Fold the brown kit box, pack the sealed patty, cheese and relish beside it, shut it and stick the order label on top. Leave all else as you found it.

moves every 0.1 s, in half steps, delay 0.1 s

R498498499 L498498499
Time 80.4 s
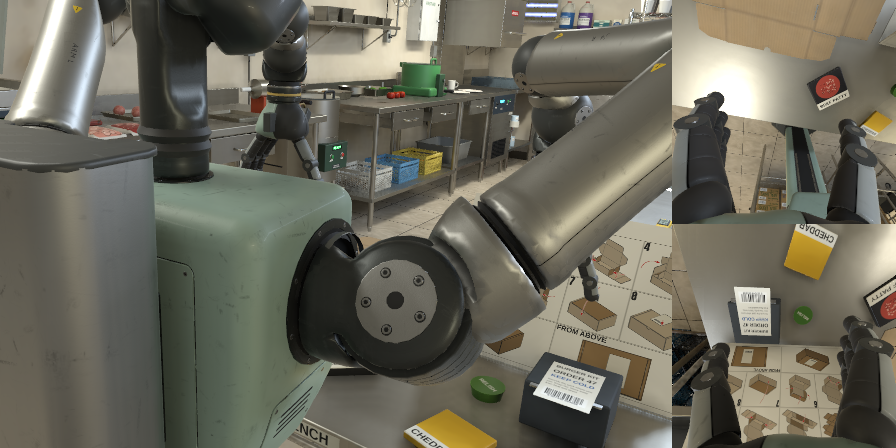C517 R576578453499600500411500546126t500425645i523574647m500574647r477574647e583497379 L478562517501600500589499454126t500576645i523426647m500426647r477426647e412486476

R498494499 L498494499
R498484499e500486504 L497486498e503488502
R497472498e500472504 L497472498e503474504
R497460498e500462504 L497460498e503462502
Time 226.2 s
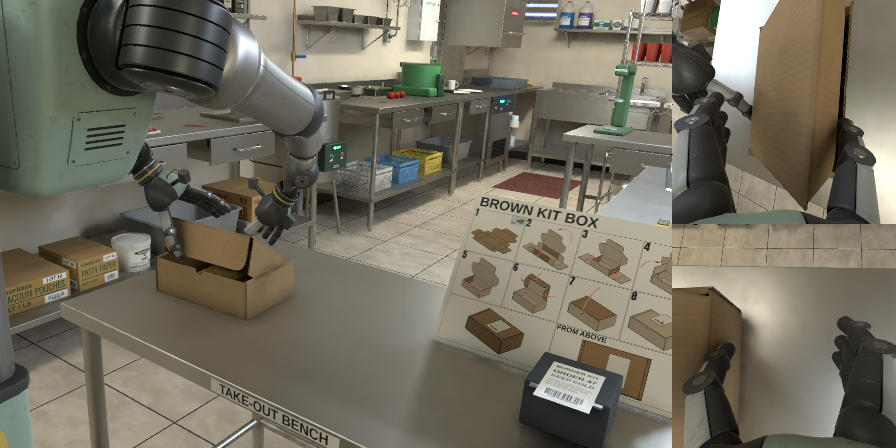C517 R456619596449582528548500588119t500431645i523567647m500567647r477567647e483529506 L431601562562578508456544422126t500573646i523426647m500426647r477426647e313526561

L495486488495498504500t500497501
L487480474489500508500
L483476465483500509500t500498501
L480472462480500512500t500499500
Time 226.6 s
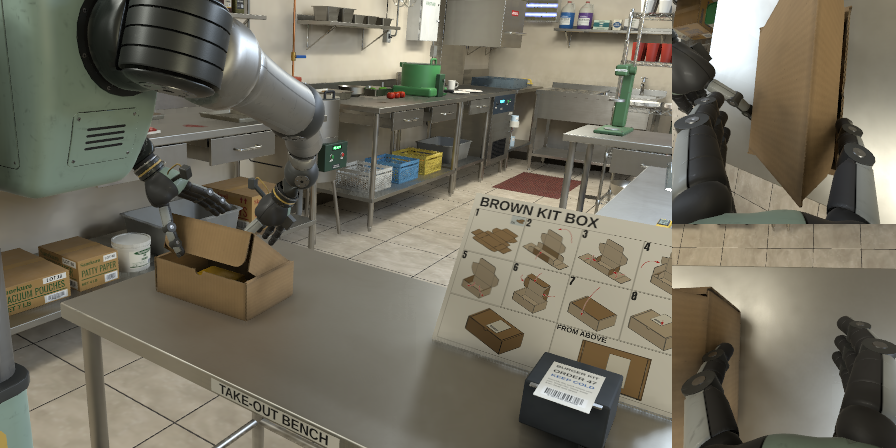C517 R456619596449582528548500588120t500429644i523567647m500567647r477567647e483529506 L429598559559580504455537419126t500572646i523426647m500426647r477426647e313524561

Rt500497499 L477468460476500514500
L478462461475502516500t500501500
Rt500498499 L489452478475502516500t500502499
L505448503479500513500t500504499
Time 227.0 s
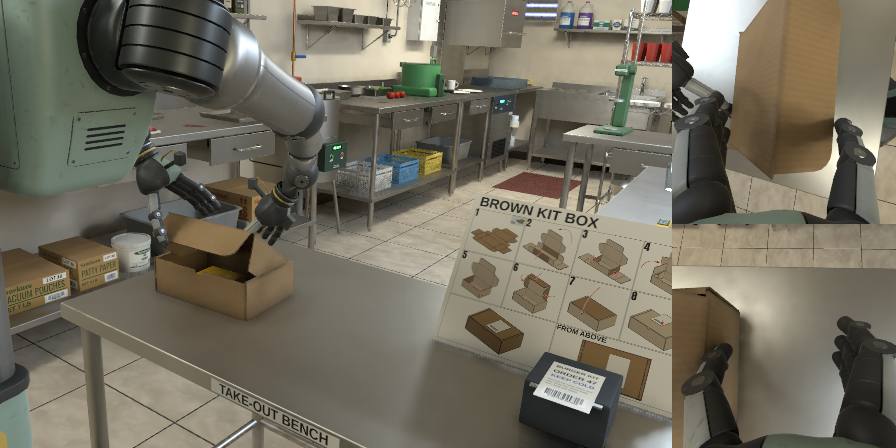C517 R456619596449582528548500588121t500428644i523567647m500567647r477567647e483529506 L425591551551585489451518414126t500572646i523426647m500426647r477426647e315519564

Rt500499500 L518458526483500511500t500503499
L524470536486500508500e541480521
Rt500500501 L516486525
Rt500501500
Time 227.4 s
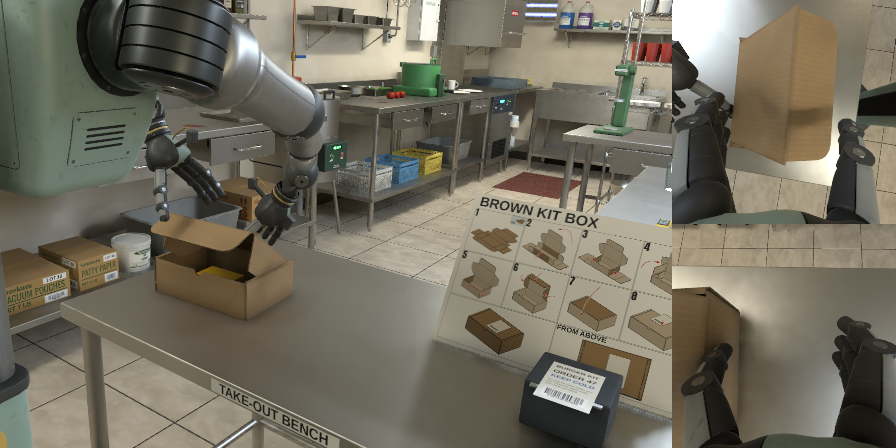C517 R456619596449582528548500588121t500428644i523567647m500567647r477567647e483529506 L428583557545586478451504413126t500576645i523426647m500426647r477426647e322515567

Rt500502501 L499496497500500500500
L500496496
Rt500502501 L503500499
L507516508503500499500
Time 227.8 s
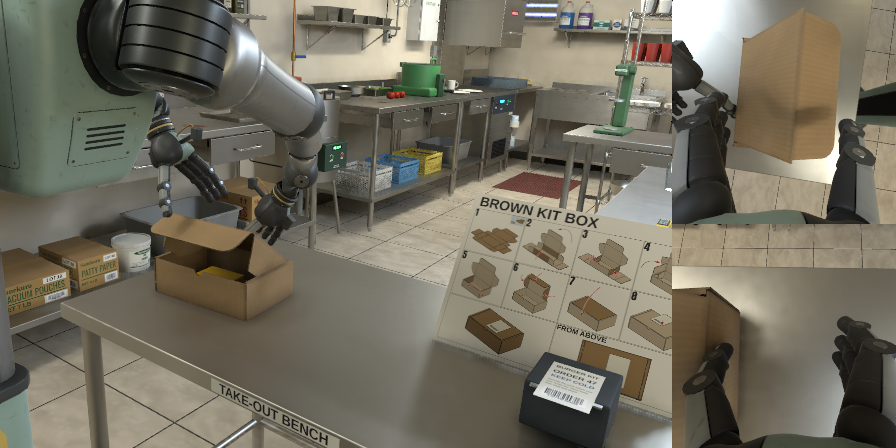C517 R455619596449582528548500588120t500430645i523567647m500567647r477567647e483529506 L428583557545586478451503413126t500576645i523426647m500426647r477426647e322515568

Rt500501500 L512530516506502497500
L512532516509502496500
L510530515510500494500
L514524517518500487500
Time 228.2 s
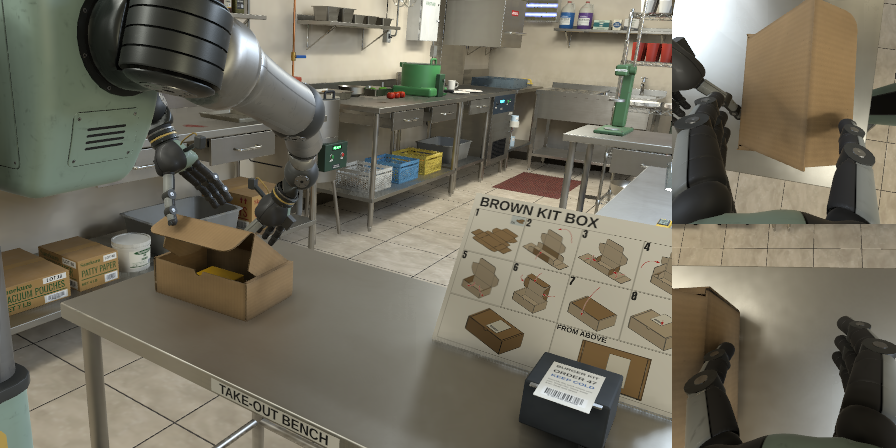C517 R456619596449582528548500588119t500431645i523567647m500567647r477567647e483529506 L430589561547586482450509414126t500576645i523426647m500426647r477426647e323518567

L514518519528500483500t500499500
L512518516530498482500
L506520510527498485500t500496502
L502526501519500490500t500494502
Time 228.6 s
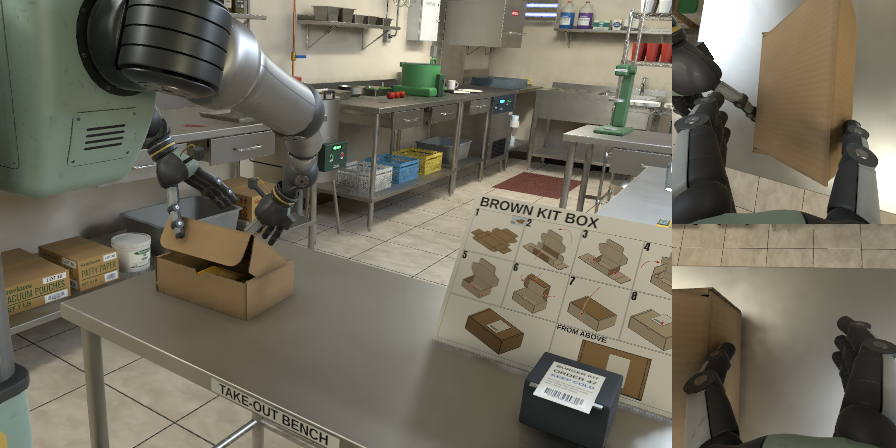C517 R456619596449582528548500588118t500432645i523567647m500567647r477567647e483529506 L433594565556583497452529417126t500580643i523426647m500426647r477426647e318522564

L497530494513498493500t500492503
Rt500498499 L494532490510498494500t500491504
L496532491t500491504
Rt500497499 L498520495504500497500t500490504
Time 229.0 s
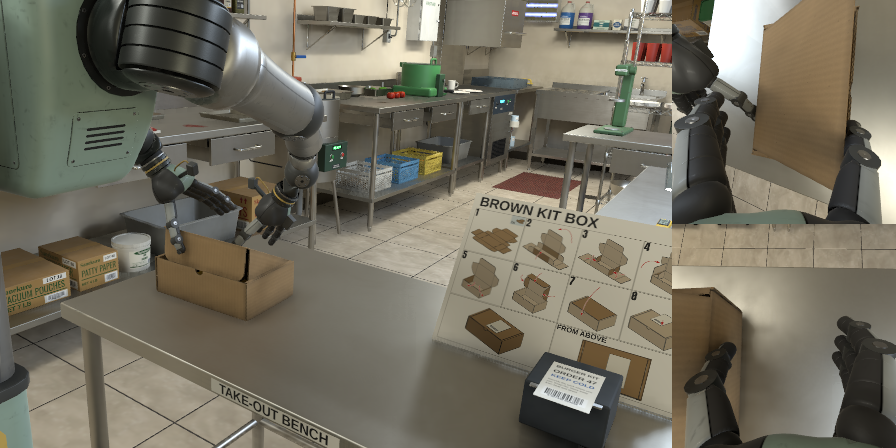C517 R456619596449582528548500588116t500433646i523567647m500567647r477567647e483529506 L432601563559580504454538420126t500579643i523426647m500426647r477426647e315526562

Rt500496499 L502504497501500498500
L497496489496500503500t500490504e502490505
Rt500495499 L491488479491500504500t500491504
Rt500495498 L492468482487500507500
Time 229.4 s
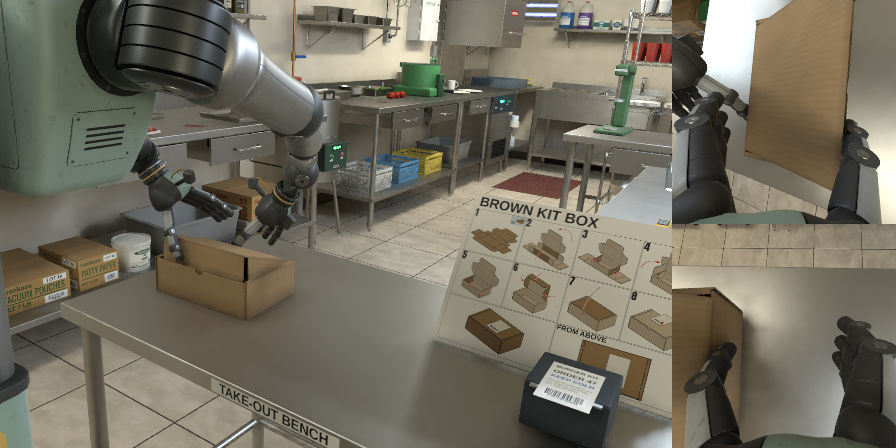C517 R456619596449582527548500588117t500432646i523567647m500567647r477567647e483529506 L431602561559581502453535419126t500574645i523426647m500426647r477426647e315525562

L498450492486500508500t500497502
L509444509484500512500t500504499
L515448522483500511500t500506498
L514468517489500508500
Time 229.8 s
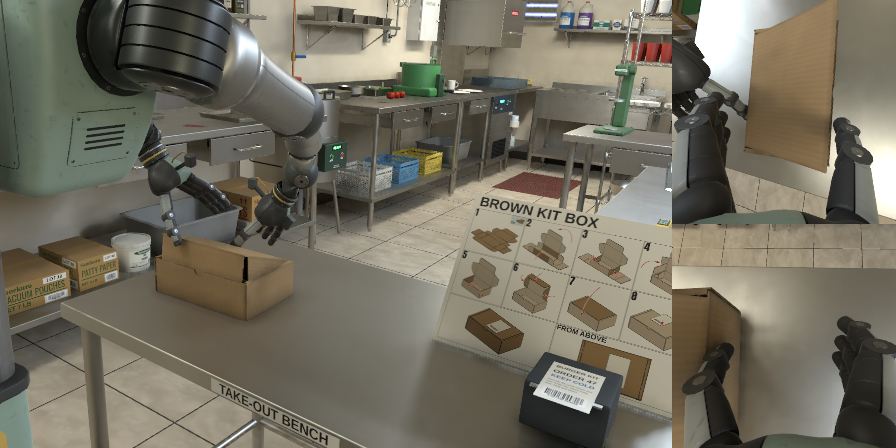C517 R456619596449582528548500588120t500430644i523567647m500567647r477567647e483529506 L431592562553584493452523415126t500572647i523426647m500426647r477426647e320520566

L506488506496500503500
Rt500501500
Lt500501499
Rt500501501
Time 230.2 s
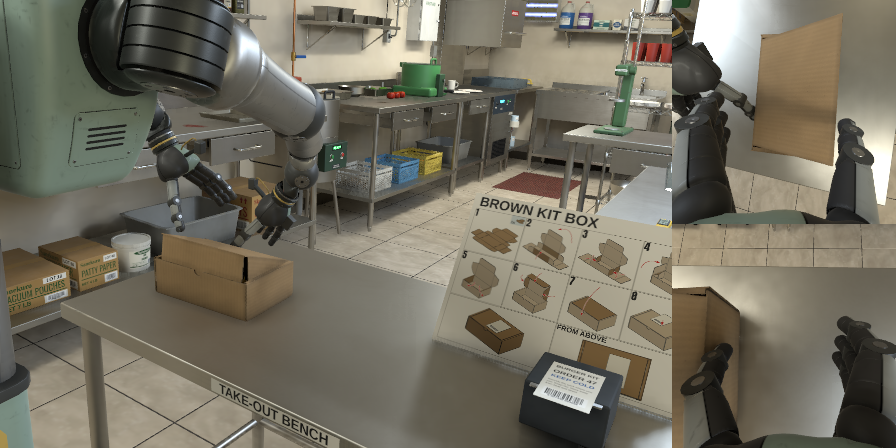C517 R456619596449582528548500588120t500429644i523567647m500567647r477567647e483529506 L432590563552585490451519415126t500575646i523426647m500426647r477426647e321519566

Rt500501501
R510486494t500505501i500497500m500498500r500497500 L509506505
R526466494501500498500t500508501i500494500m500494500r500493500 L522516519499502502500
R544454483502502497500t500511500i500491500m500491500r500490500 L526524523
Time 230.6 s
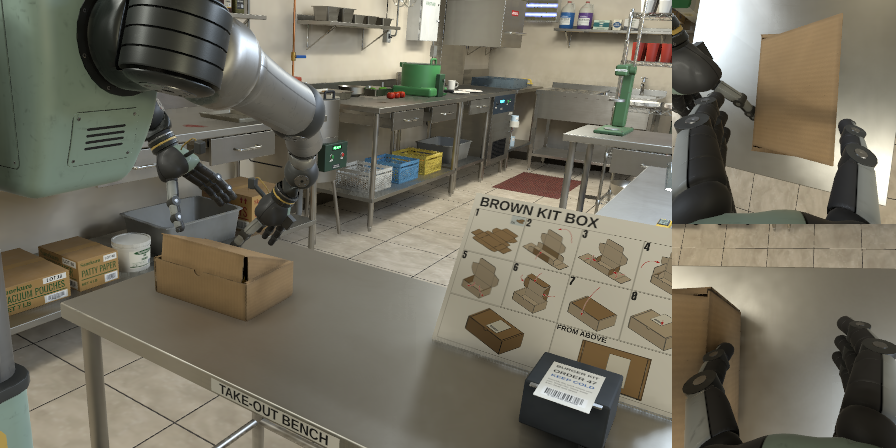C517 R457617596449582528548500588116t500432645i523565647m500566647r477566647e486527505 L433591565552585489451519415126t500576645i523426647m500426647r477426647e324520567

R557452463505504491500t500510500i500490500m500489500r500490500e598492456 L522528514
R565450445508506486500t500508500i500489500m500490500r500489500e613506428 L512532502503500499500
R572444428510508483500t500506500i500489500m500490500r500489500e613508412 L502536492505500496500
R576442416511508481500t500505500i500489500m500489500r500489500e606496403 L494540485505500496500
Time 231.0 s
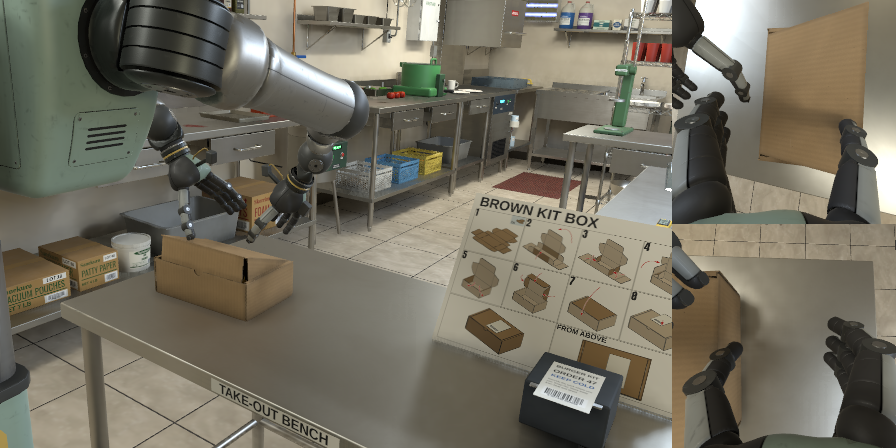C517 R470607588458584533551492586094t500443645i523553647m500554647r477553647e511527489 L437598568551585489450519415126t500576645i523426647m500426647r477426647e326523567

R576442416512506479500t500506500i500489500m500489500r500489500 L491540488506500497500
R573450417509506480500t500507500i500489500m500489500r500488500 L493536492
R575456414509506480500t500509500i500489500m500489500r500488500 L496532495
R575468406510506483500t500509500i500488500m500489500r500488500 L499522497
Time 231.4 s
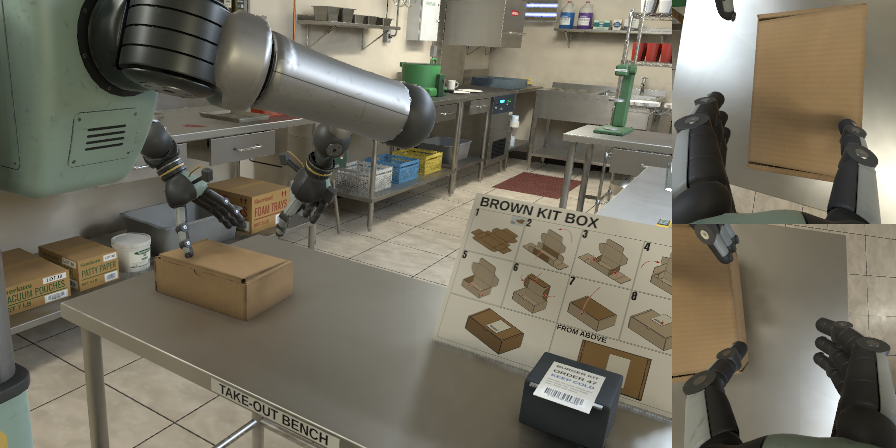C517 R487595570474587542553476581075t500449646i523541647m500542647r477540647e529523467 L435606566553584491451522416126t500576645i523426647m500426647r477426647e325527566

R578480397510506483500t500510500i500488500m500488500r500488500e551480387 L499512497
R578490392507506483500t500510500i500488500m500488500r500488500e543480382 Lt500499501
R575494393509506484500t500509500i500488500m500488500r500488500e530482380
R565498408508506486500t500510499i500494499m500494499r500494499
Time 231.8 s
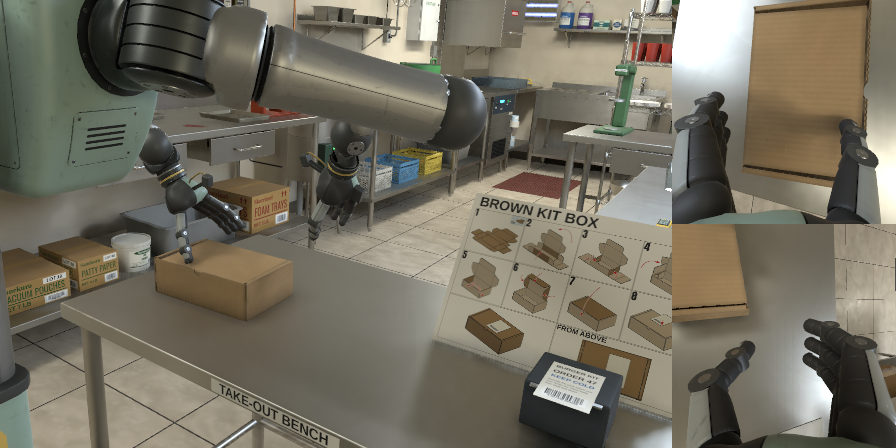C517 R505591548488586549553464577052t500459646i523527647m500528647r477526647e539519440 L436608566553585491451521416126t500576645i523426647m500426647r477426647e326528566

R534498450t500511499i500494499m500494499r500495499
R508500486499500497500t500512500i500496500m500495500r500497500
Rt500512500m500496500
Rt500501500i500499500m500499500r500499500
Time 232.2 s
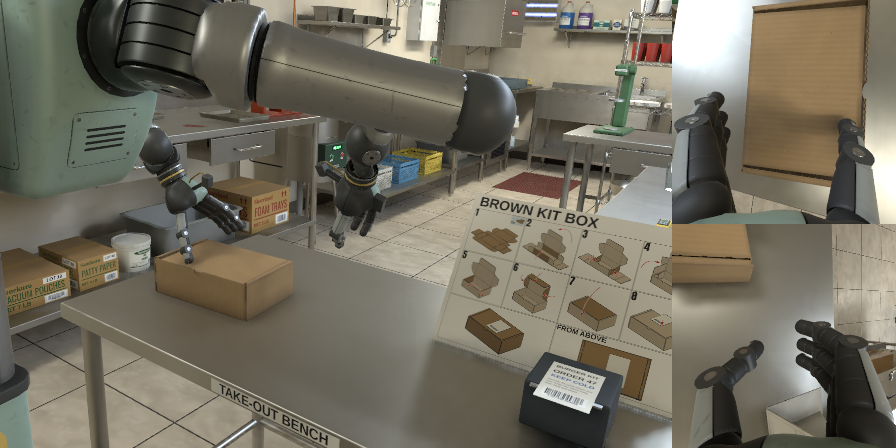C517 R511591538493585552552459575033t500470645i523520647m500521647r477520646e540518433 L436608566552585490450521416126t500575645i523426647m500426647r477426647e326528566

Rt500504498i500497499m500496499r500497499
Rt500503500i500499500m500499500r500499500 Lt500499500
R497498501t500505500r500501500
Ri500501500r500501500
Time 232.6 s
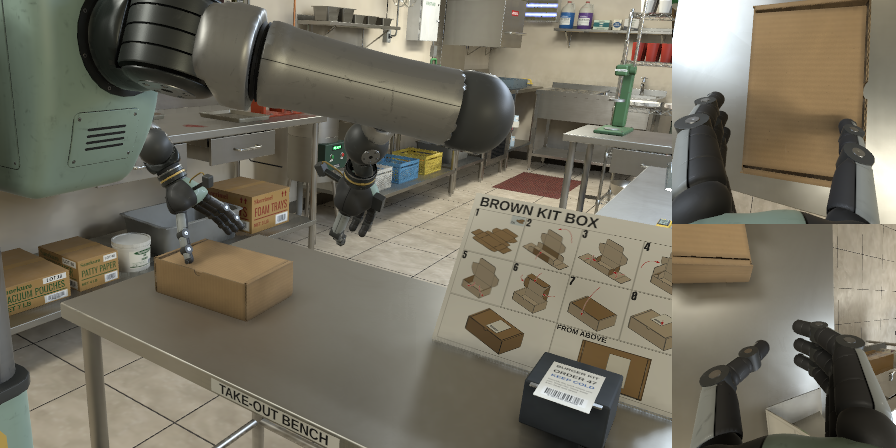C517 R511591538493586551552459575026t500475644i523518646m500518646r477518646e540518433 L436608566552585490450521416126t500576645i523426647m500426647r477426647e326528566

Rt500501500
Rt500503499i500498500m500498500r500498500
Rt500502500i500501500m500501500r500500501 Lt500499500
R500498496t500503500i500499500m500499500r500499500 L499502497
R526498462503502495500t500501500i500501500m500501500r500501500 L497476498505502498500e495484504
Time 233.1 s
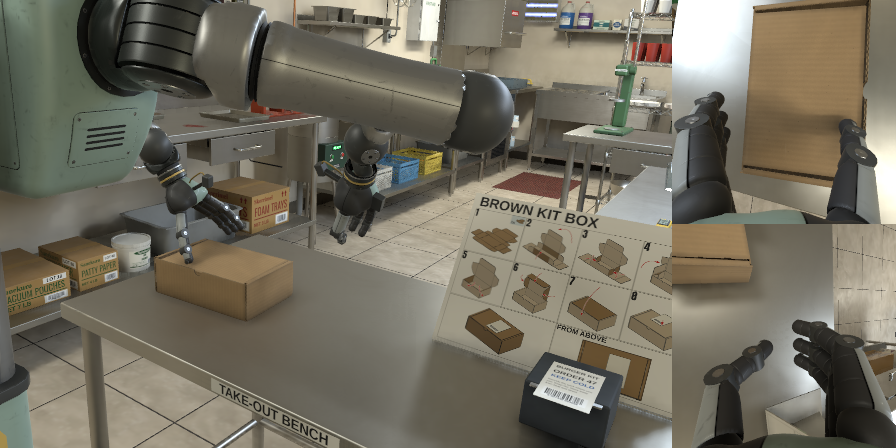C517 R511591539493586551552459575022t500479644i523518646m500518647r477519647e540518433 L436608566552585490450521416126t500576645i523426647m500426647r477426647e326528566

R559496418507506488500 L490444501505506498500e490468506
R575494393510506483500 L476428507511518501500e479458504
R575494386510506483500 L455436512516532504500t500501500e480456503
R575496389510506483500 L433452522521548507500e475454500
